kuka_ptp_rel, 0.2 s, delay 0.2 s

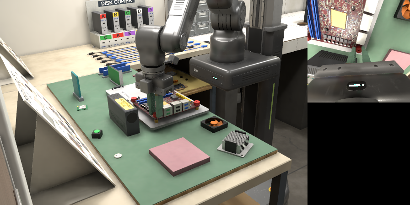R joints -32 51 82 0 47 -167, 546 229 61, 0 0 -100, -33 95 0, 17. Torso joints 483. Base. Camera 966 997 483, -43 -80 -41, -87 50 -6

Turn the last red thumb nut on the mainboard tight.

PTP_REL {A1 -0.01, A2 -0.14, A3 0.36, A4 -0.07, A5 -0.64, A6 23.88}
GRIP(0.0)
